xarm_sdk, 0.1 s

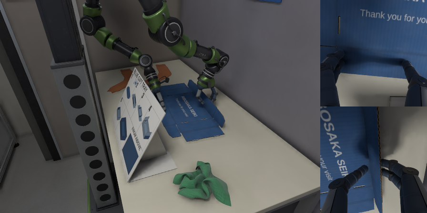R 503 -97 51, 14 -1 -99, 99 -7 14, 24, tips 0 -21 145, 12 21 147, -12 21 147. L 287 34 19, 26 0 -97, -6 -100 -2, 126, tips 0 72 146, 12 -70 146, -12 -72 146. Base. Camera -3 -937 625, 24 81 -53, 95 -30 -4
right.set_servo_cartesian([502.8, -97.4, 50.5, 172.0, 0.1, 86.1])
right.set_gripper_position(163)
right.move_thumb(0.0, -20.5, 145.5)
right.move_index(11.5, 20.8, 146.6)
right.move_middle(-11.5, 20.6, 146.5)
left.set_servo_cartesian([287.0, 34.1, 18.8, -178.8, -15.1, -3.8])
left.set_gripper_position(850)
left.move_thumb(0.0, 72.3, 145.6)
left.move_index(11.5, -70.3, 146.4)
left.move_middle(-11.5, -71.8, 146.2)
base.move(0.0, 0.0, 0.0)

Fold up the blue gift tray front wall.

right.set_servo_cartesian([502.8, -97.3, 50.5, 172.0, 0.2, 86.1])
right.set_gripper_position(103)
right.move_thumb(0.0, -15.5, 145.5)
right.move_index(11.5, 15.8, 146.6)
right.move_middle(-11.5, 15.6, 146.5)
left.set_servo_cartesian([285.6, 34.4, 14.5, -180.2, -15.1, -3.8])
left.set_gripper_position(835)
left.move_thumb(0.0, 72.4, 145.6)
left.move_index(11.5, -70.3, 147.2)
left.move_middle(-11.5, -66.5, 148.1)
